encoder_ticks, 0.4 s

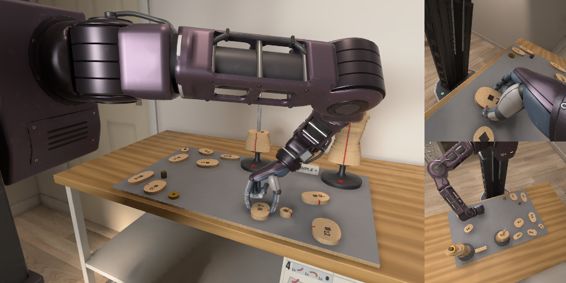R joints 86 69 -121 87 133 -73 -89, 329 -314 23, -37 -3 -93, -9 100 0, 26, tips 13 12 105, 13 64 106, 5 37 60, -8 34 53, -18 33 49. Torso joints 665. Base. Camera -207 -421 360, 87 37 -31, 39 -92 -1
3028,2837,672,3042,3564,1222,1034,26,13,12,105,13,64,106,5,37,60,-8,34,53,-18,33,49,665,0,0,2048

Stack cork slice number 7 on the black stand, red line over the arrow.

3152,2874,670,3081,3593,1213,1192,11,13,27,103,14,49,103,5,37,55,-8,34,51,-17,33,46,665,0,0,2048
